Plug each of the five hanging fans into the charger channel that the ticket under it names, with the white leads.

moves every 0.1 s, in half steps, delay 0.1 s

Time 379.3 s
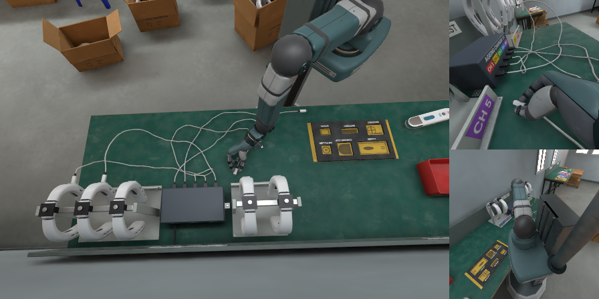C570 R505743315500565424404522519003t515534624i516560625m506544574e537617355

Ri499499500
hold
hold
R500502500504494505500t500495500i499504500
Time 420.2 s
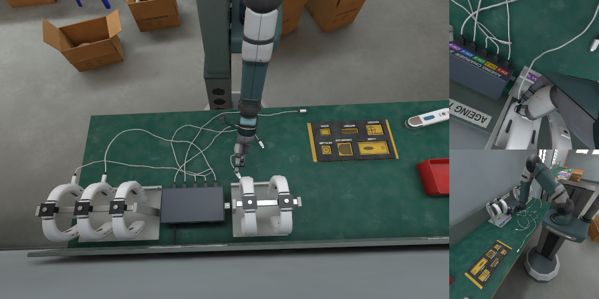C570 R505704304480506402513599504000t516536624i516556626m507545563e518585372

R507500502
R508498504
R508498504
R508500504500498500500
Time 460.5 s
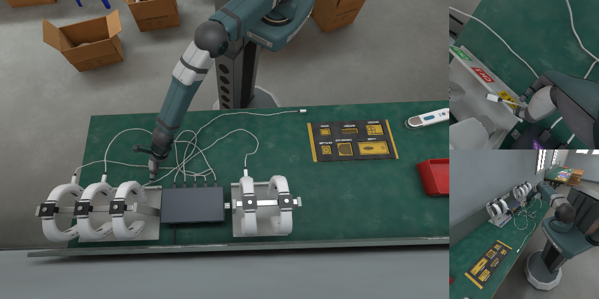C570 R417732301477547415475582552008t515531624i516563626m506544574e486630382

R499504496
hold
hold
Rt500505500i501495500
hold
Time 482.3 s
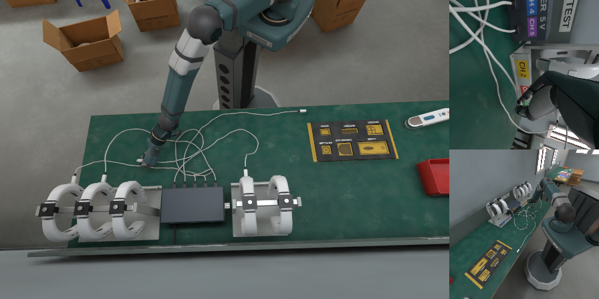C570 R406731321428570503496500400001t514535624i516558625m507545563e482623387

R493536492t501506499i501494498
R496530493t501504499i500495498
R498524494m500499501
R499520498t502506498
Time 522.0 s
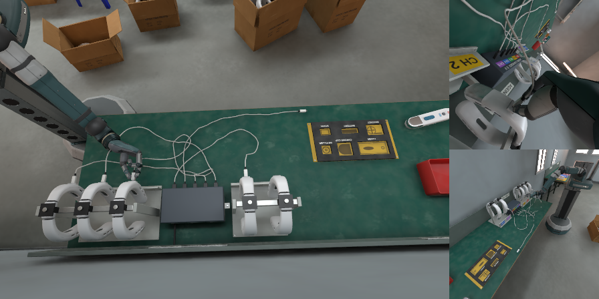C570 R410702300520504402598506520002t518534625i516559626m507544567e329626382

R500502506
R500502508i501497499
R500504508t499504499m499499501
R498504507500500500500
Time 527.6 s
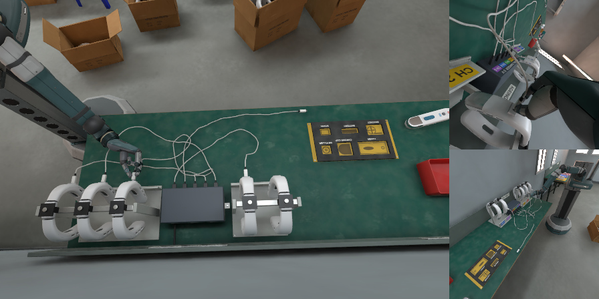C570 R410702301519517403598497519001t516536624i517559625m507545563e329622383

hold
hold
hold
Rt502521491i503479491
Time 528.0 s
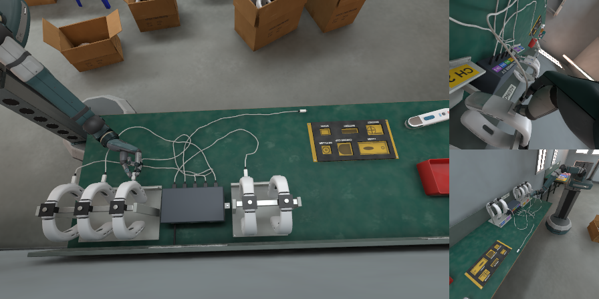C570 R410702301519518403598497519001t516536624i517559625m507545563e329622383

R500498494t504532484i506469483m500500501
R500498492t504535482i506466481
R501498491
R501500489
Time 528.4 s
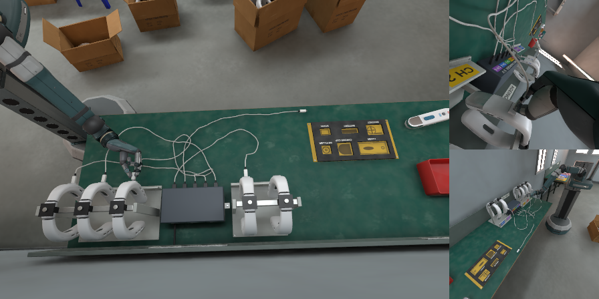C570 R410702300519518403598497519000t516537624i516558625m507545563e329622383

R500500487m500500499
R502500487500502500500
R502500487
hold
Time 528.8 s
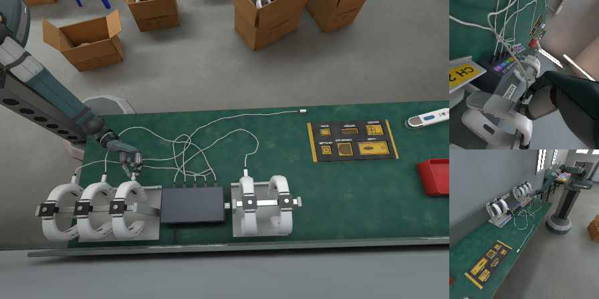C570 R410702300519518403598497518000t516538624i516559625m507545563e329623382

hold
R502500485t505537479i508463477
Rt505538479i508462477
R501500483
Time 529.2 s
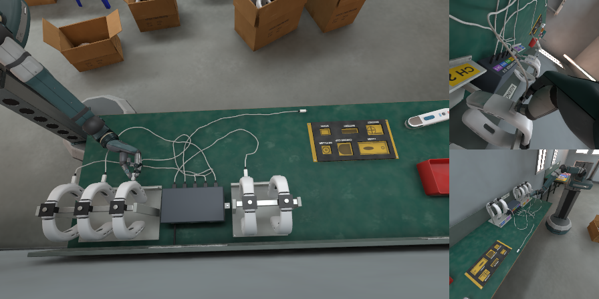C570 R410702299518518403598497518000t516538623i516559625m507545562e329623382

R502500485
R502500485
R501500483
hold
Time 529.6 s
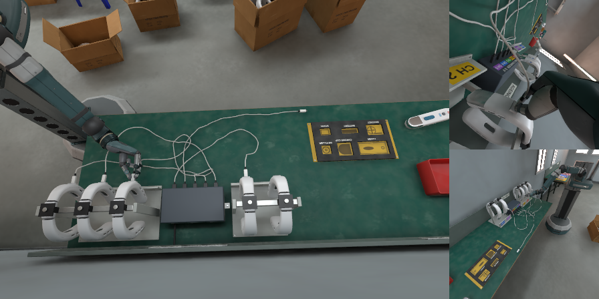C570 R410702299518518403598497518000t516538624i516559625m507545562e329623382

hold
R503500482i508463478
R502500480t505536480i508464479
R502500485
R503500491t504535481i507465480
R503500495
R503500497
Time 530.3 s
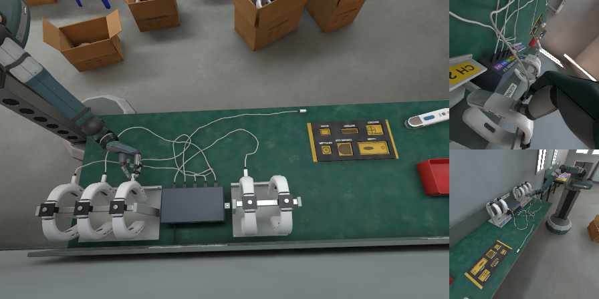C570 R409702299518518403598497518000t516538623i516559625m507545562e329623382

R502500499
R503500501
R503500501
hold
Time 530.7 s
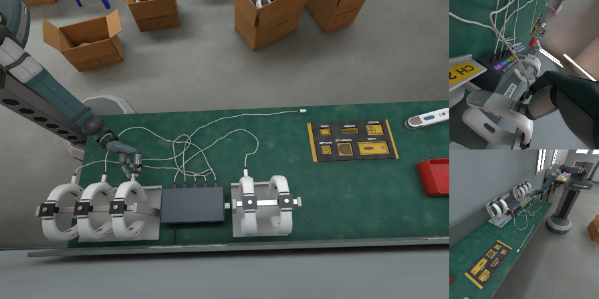C570 R410702299518518403598497518000t516538624i516559625m507545562e329623382

R503500501498500501500
hold
Rt503527488i505473487
R501500502t501510497i502490497
Rt500499500i500501500
R500500500t500497500i500503500
Rt500496500i499505500
Rt499489500i499511500m500499505
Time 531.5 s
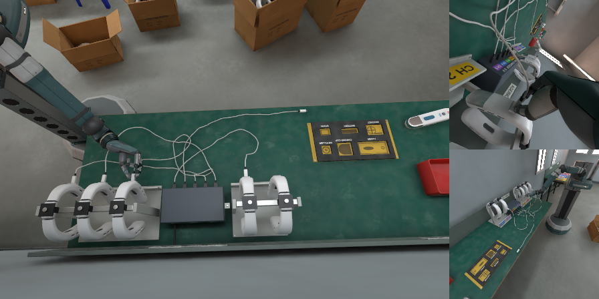C570 R410702299519518403598497518004t516534624i516561625m507545562e329623382

R501498502t499489500i499508500m500499504
R503490510t499493500i499504500m500499508
R506482519500498500500t500498500m500499507
R514476531500496500500i500499500m500500503
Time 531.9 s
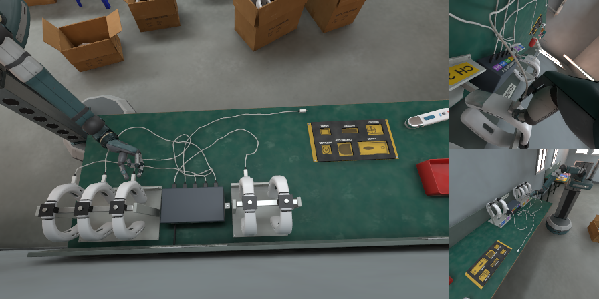C570 R410701301519518403598497519017t515524624i515570625m507543569e329620383

R523472539500494500500m500500502
R531472547502492499500m499500502
R540474555502490499500
R540476569506490500500m500500502
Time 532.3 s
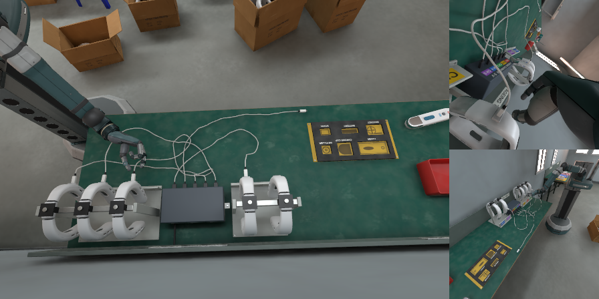C570 R415696308523518404597497523017t515524624i515569625m507543572e330616386

R534480582511488501500t500494500i500506500
R525482593515488500500t500492500i500508500
R517488602520490502500
R509494604522490504500
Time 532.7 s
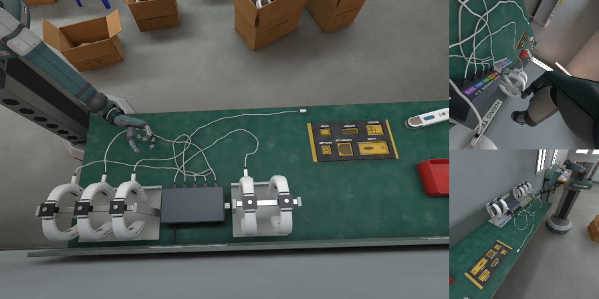C570 R422692327532526409595495532025t515519624i515575625m507543574e333605396

R506498605523490506500
R504502608521490508500
R502506608519488509500
R500508609518488511500
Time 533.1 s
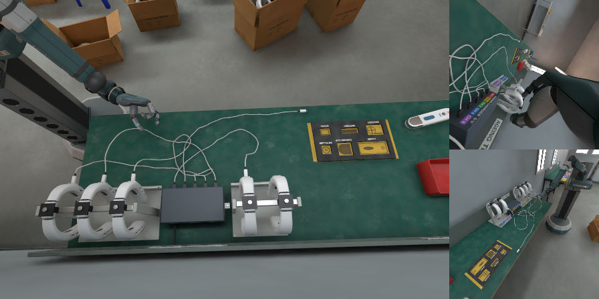C570 R424692350537542417592494538028t515517624i515577625m507543574e333595405

R500510607518488511500
R500508609518488511500
R500510609519488513500
R503508610517488514500
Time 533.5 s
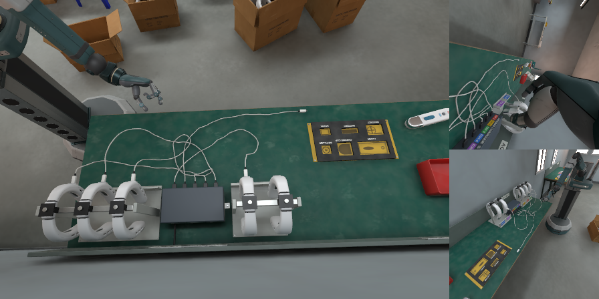C570 R423694373540555426589496545028t515517624i515577625m507543574e333589415

R502508608517488514500
R503510610515488514500
R501508602515490514500
R500506567509494510500
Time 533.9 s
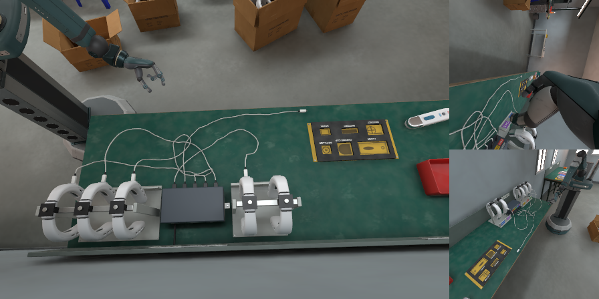C570 R424697396540566437585499552028t515517624i515577625m507543574e333585424

R502502527
hold
R501500502500500500500
hold
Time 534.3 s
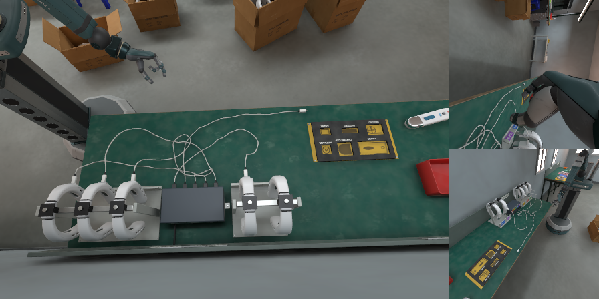C570 R424698402539569439584500554029t515517624i515577625m507543574e333585425

B504500499
B510500497
B517500495
B524500495
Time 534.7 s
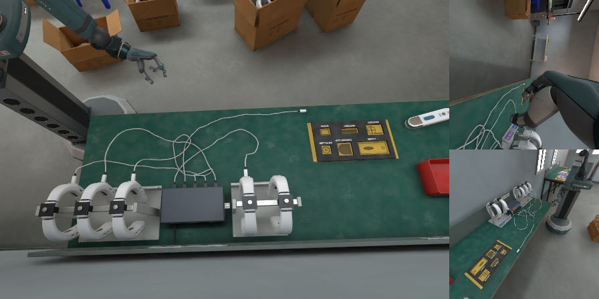C570 R426697401538569439585500553029t515517624i515577625m507543574e336585425

R502500499 B532500494
B538500493
B544500489
B550500486
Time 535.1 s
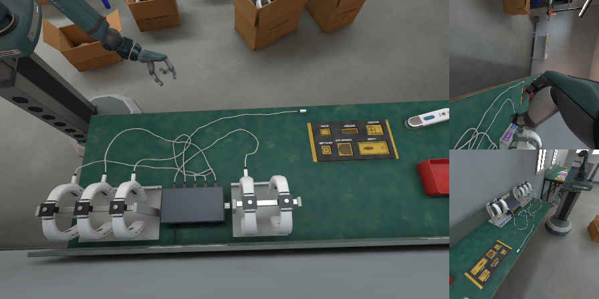C570 R439697398536569438586500551029t515517624i515577625m507543574e351585425

B555500484
B560499482
B564499480
R499500498 B567499480
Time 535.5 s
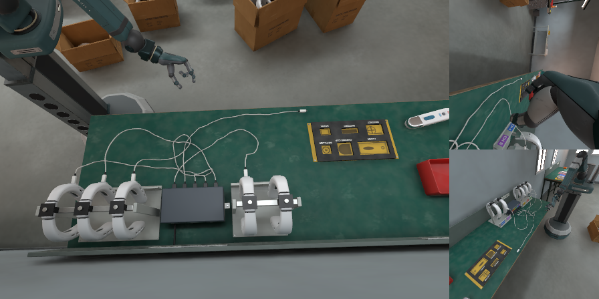C570 R460697392533569436589500546029t515517624i515577625m507543574e375585424

B570499479
B572499477
B574499477
B575499476
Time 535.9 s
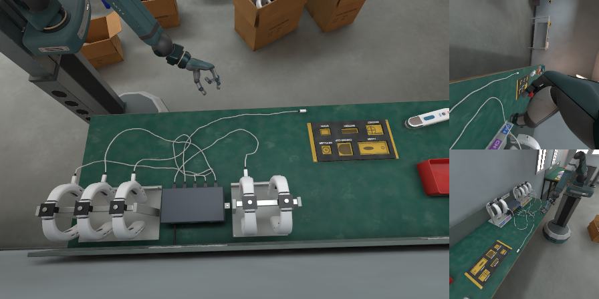C570 R487697384529569434591500540029t515517624i515577625m507543574e404585421

B574498476
B573498476
B572499478
B570499480
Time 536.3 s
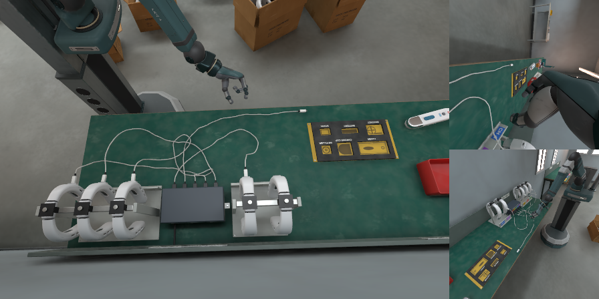C570 R514697373524569432594500534029t515517624i515577625m507543574e434585415

B567499479
B563499479
B559499481
B554499483
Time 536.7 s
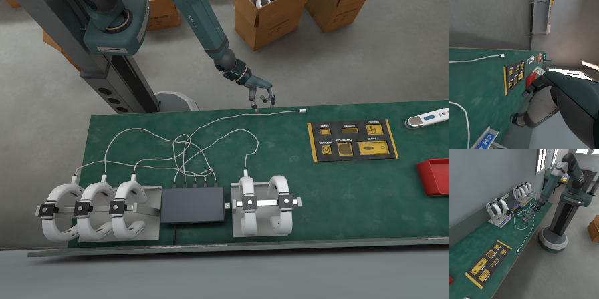C570 R535698363521569431596500529029t515517624i515577625m507543574e453585410

R501500502 B548499485
B543499487
B537499489
B530500492
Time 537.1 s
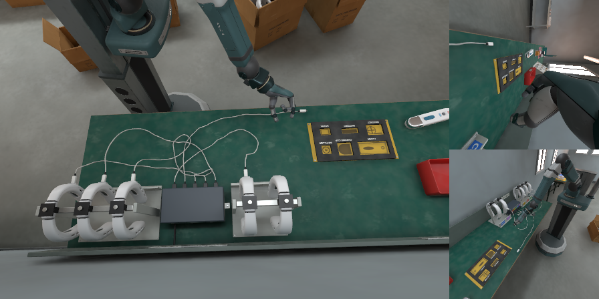C570 R553698352517569430597500524029t515517624i515577625m507543574e476585403

B523500494
B516500495
B509500496
hold
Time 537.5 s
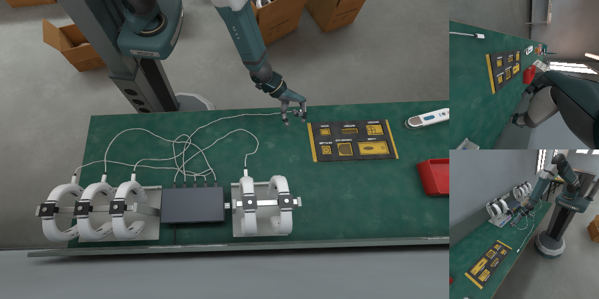C570 R561698349516569430597500522029t515517624i515577625m507543574e483585401

hold
hold
hold
hold
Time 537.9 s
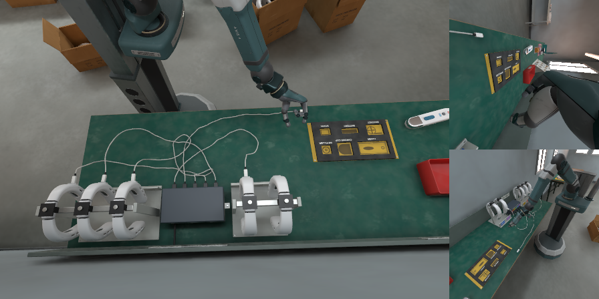C570 R561698349516569430597500522029t515517624i515577625m507543574e483585401

hold
R515526533500494500500
R529554566500486500500
R538570582500484500500
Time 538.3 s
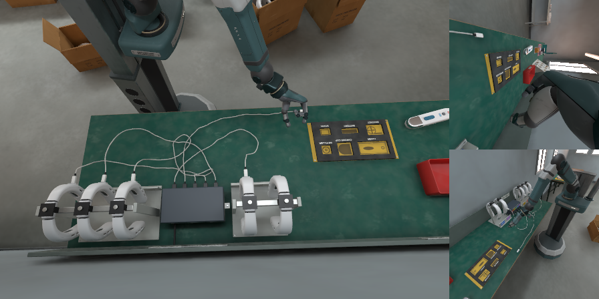C570 R563701353518570430597500525029t515517624i515577625m507543574e487588403

R538568582500484500500
R536566583500484500500
R537566585500484500500
R539568584500484500500
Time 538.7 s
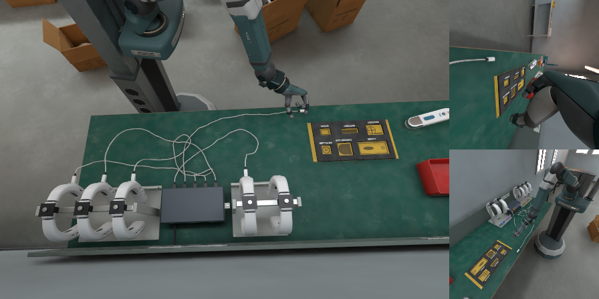C570 R570714368525569432594500535029t515517624i515577625m507543574e494596406

R538568580500484500500
R532566568500486500500
R525562553500490500500
R519556534502494499500
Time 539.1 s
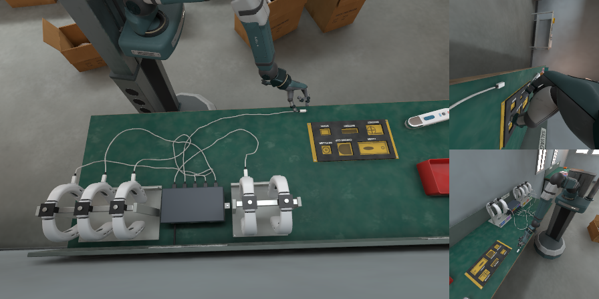C570 R578730385533569436589501546029t515517624i515577625m507543574e503611413

R512548519
R507528508
hold
R501500502
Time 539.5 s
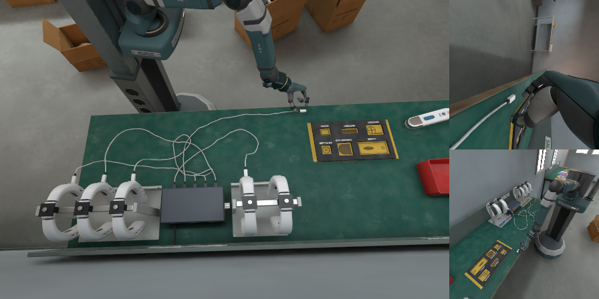C570 R581738388534570437588500547029t515517624i515577625m507543574e505617414

hold
R500502500
R501510502
R501520502
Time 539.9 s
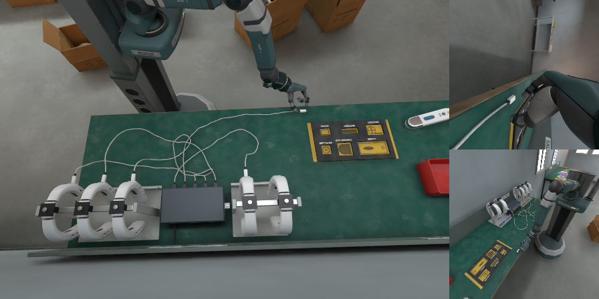C570 R581738388534570437588500547029t515517624i515577625m507543574e505618414

R501524502
R500522500
R500518500
R500514500t500502500i500499500
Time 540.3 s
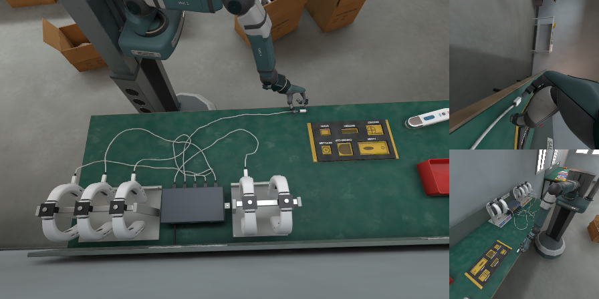C570 R581743388534570437588500547029t515517624i515577625m507543574e506623414

R499508498t500506500i500495500m500500499
R501502496t500504500m500501500
R500500494t500503500
R500500494t500503500i500496500m500500501
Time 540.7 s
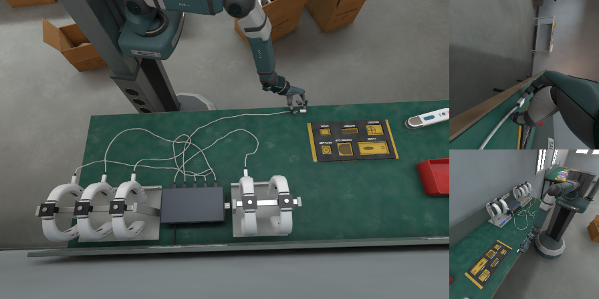C570 R581744388534570437588500547023t515521624i515573625m507543573e506624414

R502500493
R502500493t501507499i501492499m500500497
R500500494500500500500t500510498i501490498m500500497
R500500494t500506499i500493499m500500497
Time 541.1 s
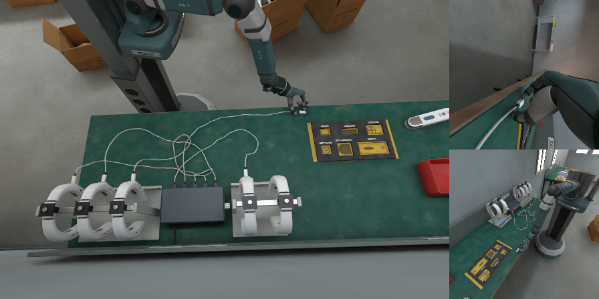C570 R581745386534570436588500547015t516526624i516567625m507544572e506624413

R500500494500502500500t500507499i500494499m500500497
R500500494t500506499i500494499m500500497
R500500494t501506499m500500497
R502500493t501505499i501495499m500500497
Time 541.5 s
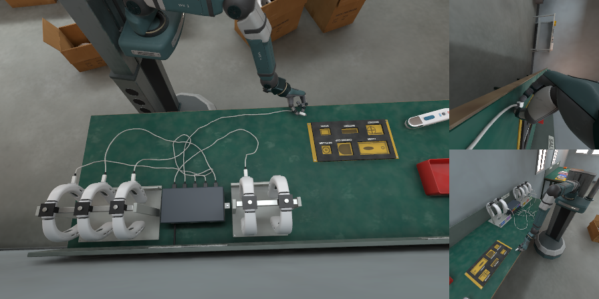C570 R581745385533570436589500546003t516533623i516559624m507543569e506624412

R502500493t500503500m500500497
Rt500504499m500500497
R501500496i500496499m500500497
Rt500505499m500501498
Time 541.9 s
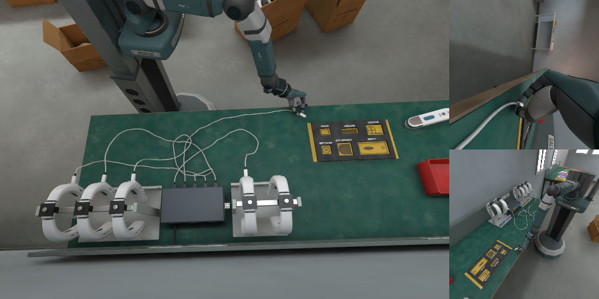C570 R581744384533569436589500546002t516534623i516558624m507544565e506624412

hold
Ri501495499m500501499
hold
R500500500t501505499
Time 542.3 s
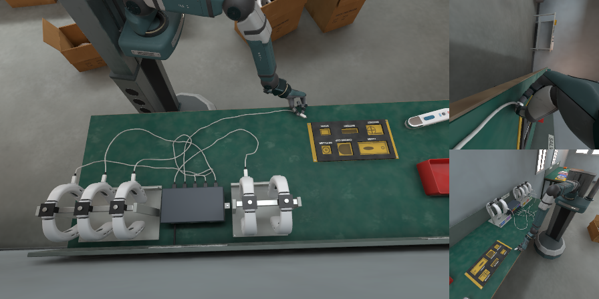C570 R582744384533569436589500546001t515535623i516558624m507545563e506624412

Ri501494499
hold
Rt501506499i501494498
Rt500507499i500493498
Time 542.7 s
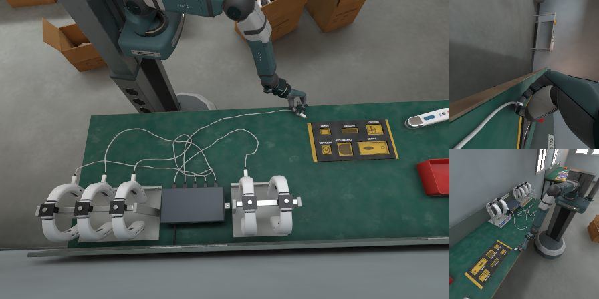C570 R582744384533569436589500546001t516535623i516558625m507545563e506624412

hold
Rt500504499i500497499m500500502
Rt500498500i500502500m500499504
Rt500494500i499506500m499499509
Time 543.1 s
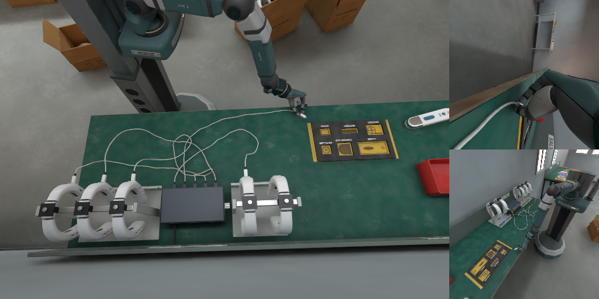C570 R581744384533569436589500546001t515536624i516558625m507545564e506624412

Rt500494501i499506501m499499506
Rt500495501
Rm500500502
Rt500499500m500500502
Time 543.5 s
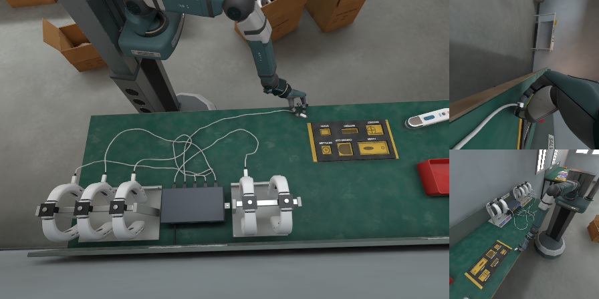C570 R582745384533569436589500546010t515529625i515565626m506543571e506624412

R499500496500502500500m500500502
R503500495m500500502
R508500493m500500502
R510500493
R508500493t500501500i500497500
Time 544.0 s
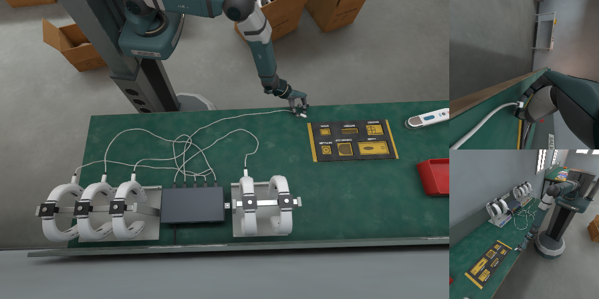C570 R582744383532570436589500545010t515529624i515565626m506543573e506625412

Rt501506499i501493498m500501500
R501502497t500501500i500497499m500501501
Rt501505499i501494499m500500499
R497502499t501509498i501491498m500500497
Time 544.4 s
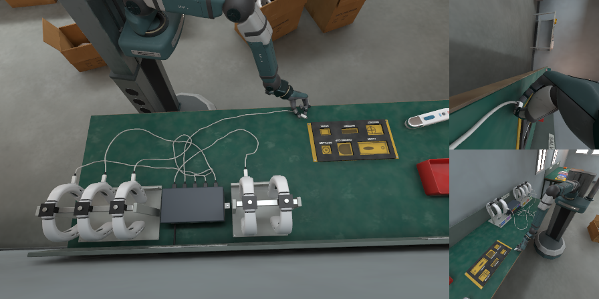C570 R583745382532569436589500545007t515531624i515561625m506544574e506626411

Rt501512497i502489497
Rt501509497i502491497m500500497
Rt501509497i502490496m500500497
Rt501510497i502489496m500500497
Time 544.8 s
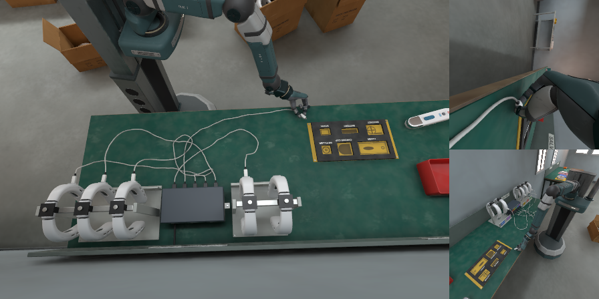C570 R583745382532569435589500545002t515534624i516559625m506544570e506626411

Rt501510497i502488496m500500497
Rt501511497i502487496m500500497
Rm500500497
R499502498502502499500m500500497
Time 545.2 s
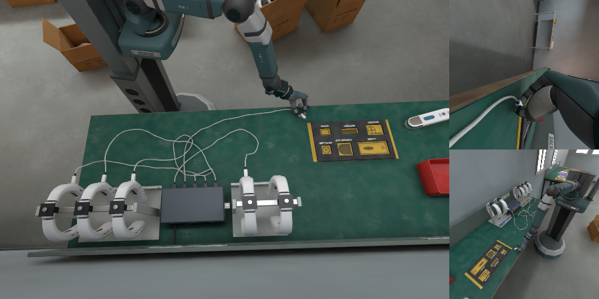C570 R583745382532569435589500545002t516535624i516559625m506544566e506626411

R501500497509506503500t501510497i502488496m500500497
R501498497518510509500i502489496m500501498
R503498497522514510500t501509497i502490496m500501498
R503498495522516510500i501490497
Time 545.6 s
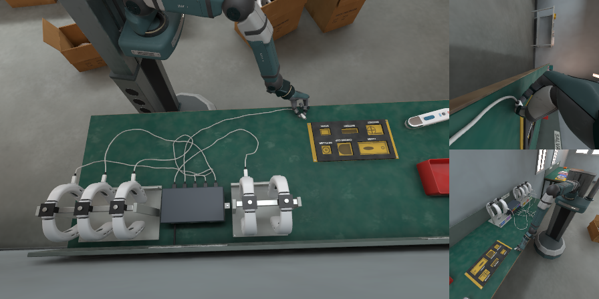C570 R583744382525577441592500539002t516534624i516559625m507545563e505624411

R503498495521516508500
R503500495523518507500
R503500497523520507500t501508498i502490497
R503500497521520506500
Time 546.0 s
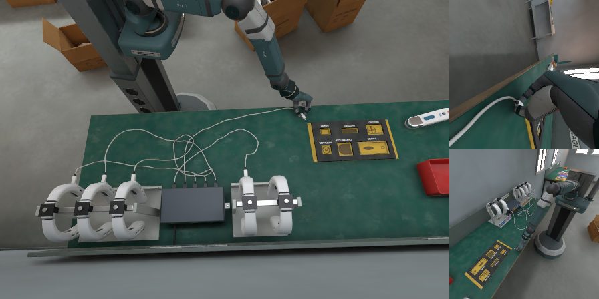C570 R584744381513587452597500526003t516534624i516559625m507545562e505622410

R501502497514512504500
R499502498
hold
R498504501500500500500
Rt501507498i501493498
